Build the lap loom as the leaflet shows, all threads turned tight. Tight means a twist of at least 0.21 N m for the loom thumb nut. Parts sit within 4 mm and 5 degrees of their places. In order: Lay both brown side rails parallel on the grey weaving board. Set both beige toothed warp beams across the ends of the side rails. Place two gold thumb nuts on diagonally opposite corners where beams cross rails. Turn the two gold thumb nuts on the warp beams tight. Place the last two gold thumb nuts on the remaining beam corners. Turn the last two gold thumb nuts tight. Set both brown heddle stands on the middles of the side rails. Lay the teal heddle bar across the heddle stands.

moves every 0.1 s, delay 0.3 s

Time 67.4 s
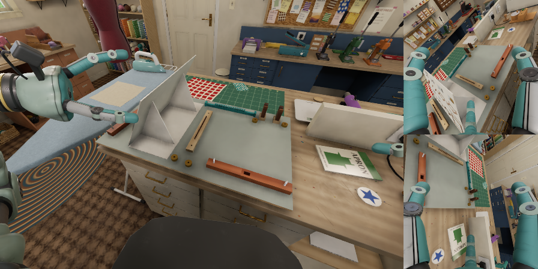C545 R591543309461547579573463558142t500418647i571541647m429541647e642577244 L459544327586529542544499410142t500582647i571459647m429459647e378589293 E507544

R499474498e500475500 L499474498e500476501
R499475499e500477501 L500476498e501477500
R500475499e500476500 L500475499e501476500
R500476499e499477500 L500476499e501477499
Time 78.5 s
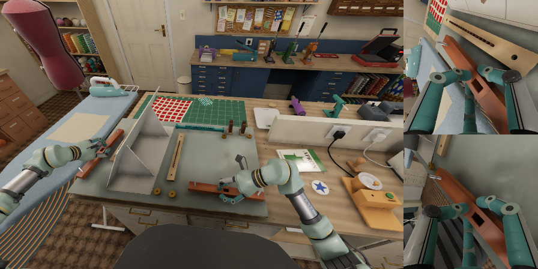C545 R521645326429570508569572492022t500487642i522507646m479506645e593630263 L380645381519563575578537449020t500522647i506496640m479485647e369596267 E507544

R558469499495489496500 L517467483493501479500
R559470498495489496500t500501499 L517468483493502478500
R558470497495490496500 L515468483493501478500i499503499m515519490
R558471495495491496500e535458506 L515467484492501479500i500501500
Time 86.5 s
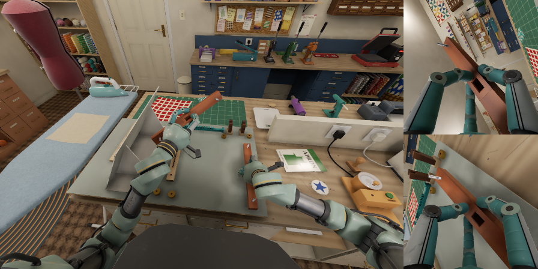C545 R551645350507569572492572431022t500487642i522507646m479506646e608612275 L491591368542497591506600501019t500523647i504497639m479487647e431638274 E507544

hold
hold
hold
hold
R498498499 L499498498
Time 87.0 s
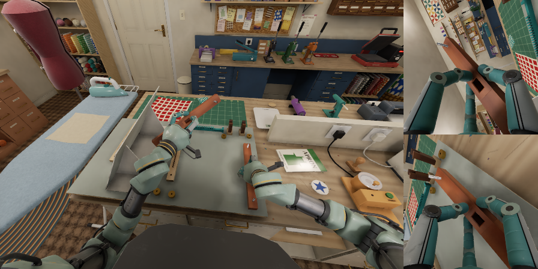C545 R551645350507569572492572431022t500487642i522507646m479506646e608612275 L491592368542500591508600496019t500523647i504497639m479487647e431638275 E507544

L498499498
hold
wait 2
L498506500494499496500
Rt500501499 L496514501487498493500
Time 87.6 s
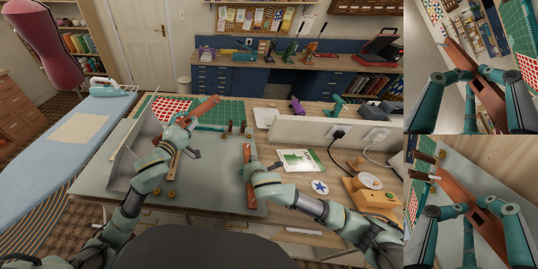C545 R551645350507569572492572431022t500487642i522507646m479506646e608613275 L490592368542500591508600496019t500523647i504497639m479487647e431638275 E507544

L495520502481497490500
L495521501480497490500
L495520500480496490500
L495519498480495490500
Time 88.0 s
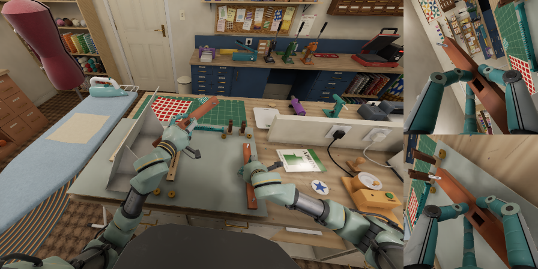C545 R551645350507569572492572431022t500487642i522507646m479506646e608613275 L489597369541509591515598484019t500523647i504497639m479487647e434639274 E507544

L495518497480494490500
L496518496481494490500
L497519495481492490500
L498520494482491490500
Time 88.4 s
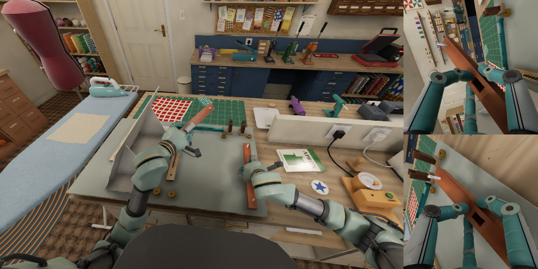C545 R551645350507569572492572431022t500487642i522507646m479506646e608613275 L488605369538526589528588462019t500523647i504497639m479487647e441640274 E507544

L500522492483489490500e532501493
L502524490484487491500e531501489
L503526488485486491500e523502489
Rt500500501 L504526487486485491500e513502490
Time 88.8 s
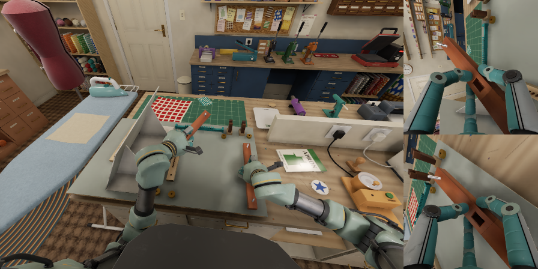C545 R551645350507569572492572431022t500487642i522507646m479506646e608613275 L487613367533541585543573447019t500523647i504497639m479487647e451640272 E507544

L505528486487484490500e503503490
L506529486488483490500e500503489
R499498499m518497493 L507531485490483490500e499503487
L507532484491483491500e497504487
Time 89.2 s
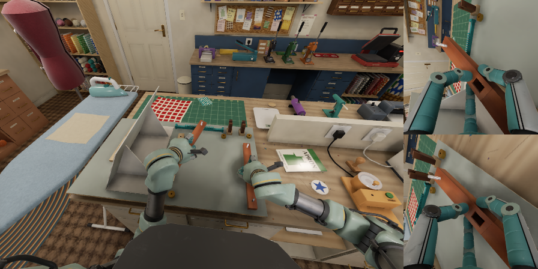C545 R551645350507569572492572431022t500487642i522507646m479506646e608613275 L488623363523553581561558445019t500523647i504497639m479487647e457641268 E507544

L507532485493484492500e492504489
Rt500500499 L505533488494486494500i500499501m514519491e491503490
L503529492496491496500i499500500e491503491
L500524496e492502493
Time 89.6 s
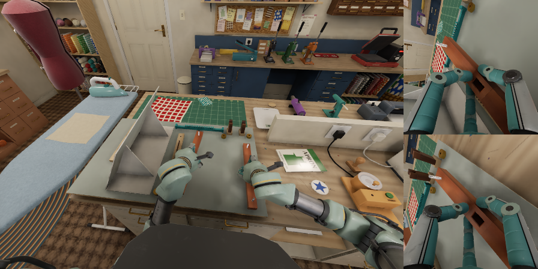C545 R551645350507569572492572431022t500487642i522507646m479506646e608613275 L491635358513561579577544454019t500523647i504497639m479487647e456643263 E507544

L499514498
L499505499500500499500
Li500499500m515519490
hold
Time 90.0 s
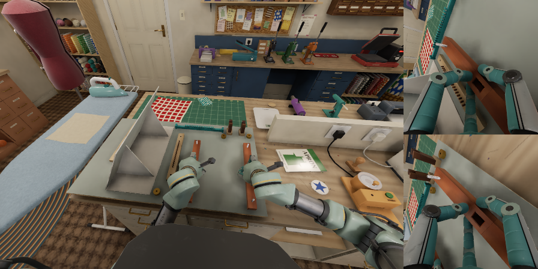C545 R551645350507569572492572431022t500487642i522507646m479506646e608613275 L491645356509563577582539459019t500523647i504497639m478487647e453643260 E507544

hold
R499503498497500500500 L500502499499500500500i500501500m515518490
R498508497494500500500 L500506499498500501500
R498512497492501500500 L500509499497501501500
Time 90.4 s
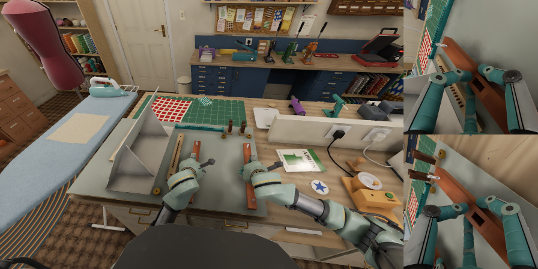C545 R551645350507569572492572431022t500487642i522507646m479506646e608613275 L491645356509563577582539459020t500523647i504496639m478487647e453643260 E507544

R497512497492501501500 L499510499496501501500
R498510498494500501500 L499508499
R498507499m518497492 L499506499
R499505499 L500504499
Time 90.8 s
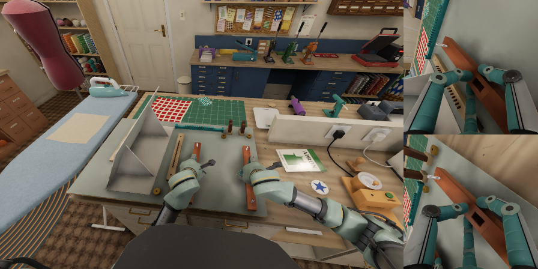C545 R551650350508575566492567426022t500487642i522507646m479506646e607613277 L492649356509565575582538457020t500523647i504497640m478487647e453643260 E507544

R499503499 L499504499
R499502498i481497492
Rt500500501
hold
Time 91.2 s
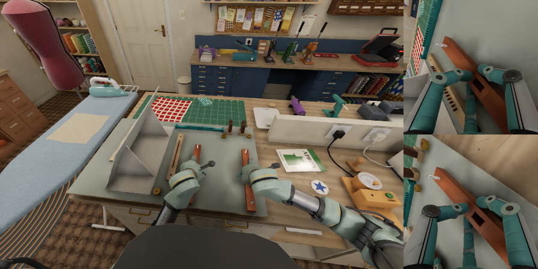C545 R551653350507576564492564424022t500487642i522507646m479506646e607613277 L492651356509566574582538456020t500523647i504497640m478487647e453644259 E507544

R499499499
hold
Ri481496492
hold
hold
L499499499
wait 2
R499497499 L500497499
R499496499 L500495499
L500495499500499500500
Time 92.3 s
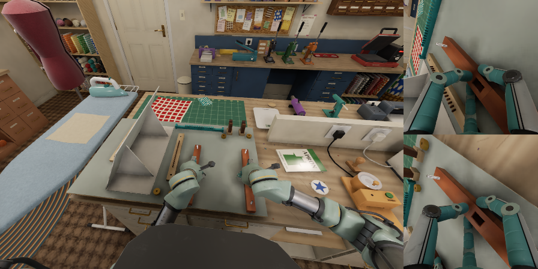C545 R550653350507576564492565424022t500487642i522507646m479506646e607613277 L492652356509566574582538456020t500523647i504497640m478487647e452644259 E507544

hold
hold
R499499499 L499500499
R499500499 L499501499
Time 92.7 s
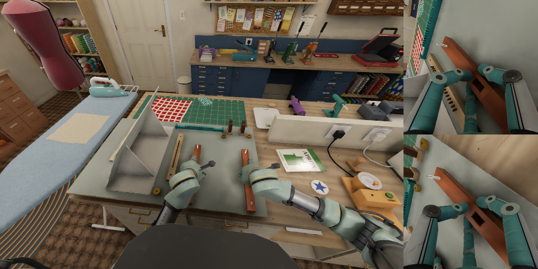C545 R550652349507576564492564424022t500487642i522507646m479506646e607613277 L492651356508566574582538457020t500523647i504497640m478487647e454643259 E507544

R499501499 L499502499
hold
hold
hold
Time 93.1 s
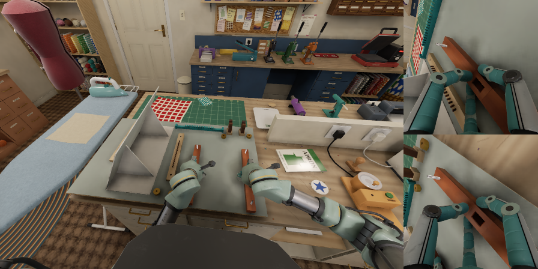C545 R550653350507576564492565424022t500487642i522507646m479506646e607613277 L492651356508566574582538457020t500523647i504497640m478487647e453643259 E507544

Le489499509
Le474498519
Le461495529
L499498500e458491535
L499498500500500499500e459487537
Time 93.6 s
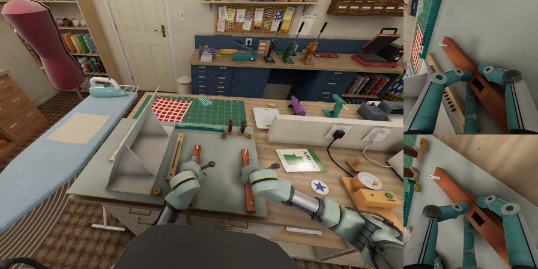C545 R550653350507576564492565424022t500487642i522507646m479506646e607613277 L492652356508566574582538457020t500523647i504497640m478487647e450643261 E507544

Le461484538
Le464481538
Le468478539
Le471475540
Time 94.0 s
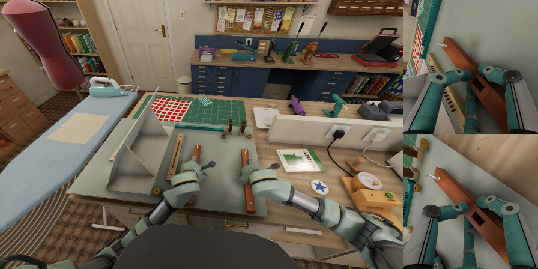C545 R550653350507576564492565424022t500487642i522507646m479506646e607613277 L492651356508566575582538457020t500523647i504497640m478487647e435639273 E507544

Le476474538
hold
Le493490513
hold
